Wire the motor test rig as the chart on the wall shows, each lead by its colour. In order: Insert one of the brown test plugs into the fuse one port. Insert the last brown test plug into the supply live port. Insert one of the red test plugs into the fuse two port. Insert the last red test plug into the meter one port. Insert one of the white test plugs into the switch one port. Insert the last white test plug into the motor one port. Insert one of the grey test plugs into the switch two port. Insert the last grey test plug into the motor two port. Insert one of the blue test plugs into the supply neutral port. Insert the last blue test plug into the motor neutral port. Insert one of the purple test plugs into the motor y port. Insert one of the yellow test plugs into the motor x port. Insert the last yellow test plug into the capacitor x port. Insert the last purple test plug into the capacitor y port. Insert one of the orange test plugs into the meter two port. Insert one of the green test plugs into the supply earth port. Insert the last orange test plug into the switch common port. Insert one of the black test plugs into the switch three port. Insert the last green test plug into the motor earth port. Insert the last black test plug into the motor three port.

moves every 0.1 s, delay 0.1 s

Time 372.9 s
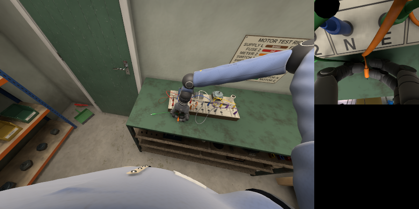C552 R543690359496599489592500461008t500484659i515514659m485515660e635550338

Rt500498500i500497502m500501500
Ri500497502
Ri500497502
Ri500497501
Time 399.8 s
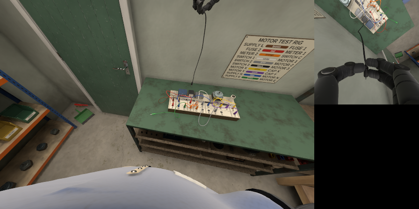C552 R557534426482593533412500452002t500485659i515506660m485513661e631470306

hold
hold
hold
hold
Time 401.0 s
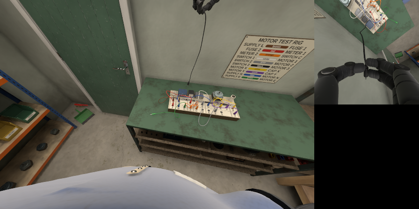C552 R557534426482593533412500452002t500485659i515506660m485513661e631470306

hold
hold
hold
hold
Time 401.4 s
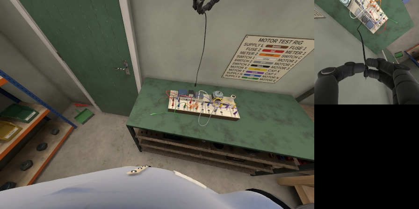C552 R557534426482593533412500452002t500485659i515506660m485513661e631470306

hold
hold
hold
hold
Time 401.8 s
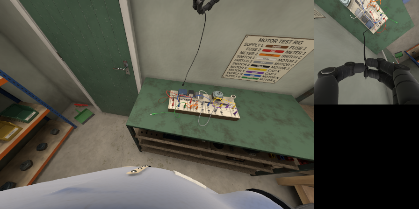C552 R557534426482593533412500452002t500485659i515506660m485513661e631470306

hold
hold
hold
hold
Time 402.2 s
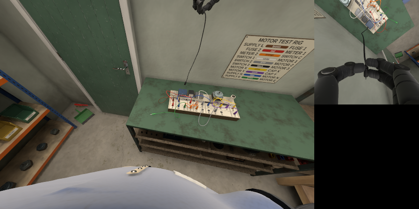C552 R557534426482593533412500452002t500485659i515506660m485513661e631470306

hold
hold
hold
hold
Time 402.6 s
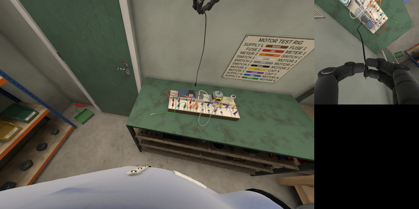C552 R557534426482593533412500452002t500485659i515506660m485513661e631470306

hold
hold
hold
hold
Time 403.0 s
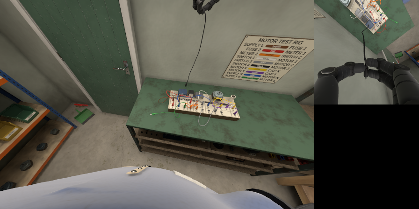C552 R557534426482593533412500452002t500485659i515506660m485513661e631470306

hold
hold
hold
hold
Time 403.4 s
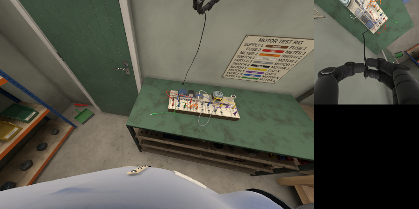C552 R557534426482593533412500452002t500485659i515506660m485513661e631470306

hold
hold
hold
hold
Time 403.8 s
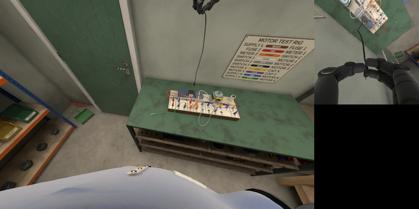C552 R557534426482593533412500452002t500485659i515506660m485513661e631470306

hold
hold
hold
hold
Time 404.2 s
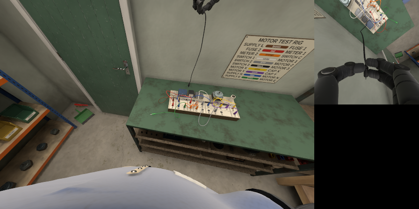C552 R557534426482593533412500452002t500485659i515506660m485513661e631470306

R499499496500507500500e498495496
R500499491500514500500e496488490
R500497485499517499500t500504498e494485489
R499497480497519499500i500497498e489480489
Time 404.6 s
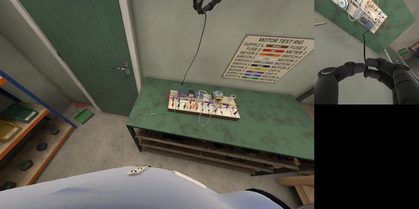C552 R557533422488593535405500468002t500485659i515506660m485513661e629465302

R498498474494521498500t500505497i500496498m500495498e482477490
R498499468491523498500t500506497e474472489
R498500462488525499500i500495497m500494497e470469485
R498500455486526500500t500507496m500493497e471470484
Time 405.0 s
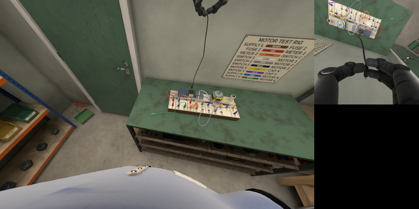C552 R558534409500597525400499503002t500485659i515506660m485513661e620452295

R498508448485528502500e484482488
R498516445485529503500e507503499
R499529442484530506500e526521507
R500538443483530508500e539531506
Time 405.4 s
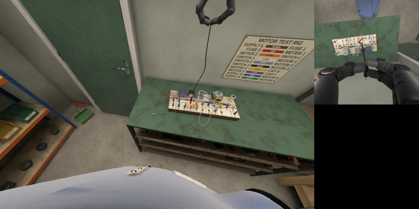C552 R558542385501600504411499546002t500486659i515506660m485513661e623451292

R501541444484530510500e550539502
R501540446485530511500e560548496
R502536453487527512500e563554491
R504534461489525513500e563558485
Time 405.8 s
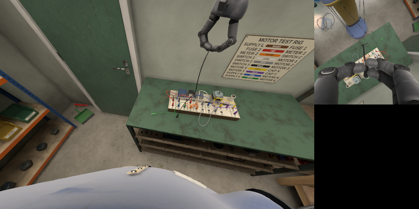C552 R558560362483598487440500580002t500486659i515506660m485513661e647470289

R506533467491525513500e562561478
R508533474493524513500e559563471
R509532478494523514500e555563464
R509531482496522514500
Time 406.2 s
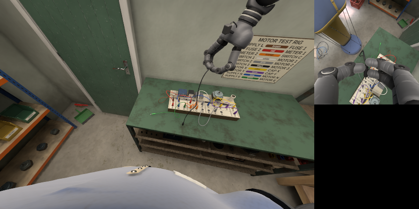C552 R561575350459591488474501596001t500486659i515506660m485513661e671495277

R511532487497522514500
R513533491498523514500
R514533495500523515500
R516537500501524515500e529558440
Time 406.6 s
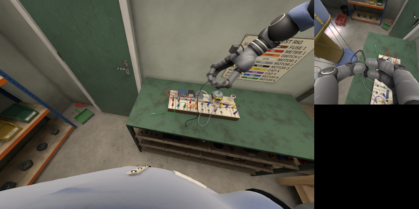C552 R566589347440580503507502600001t500486659i515506660m485513661e688521257

R518540505502524515500e523554439
R520543511505526516500e518554435
R522547516507528517500
R523549519508529516500
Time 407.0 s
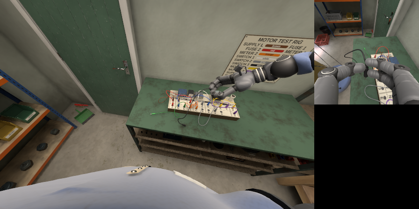C552 R575608353429563532544504590001t500486659i515506660m485513661e695543233

R522547519509527514500
R520546519510525513500
R517542517510523510500
R515540516510522508500e500517496
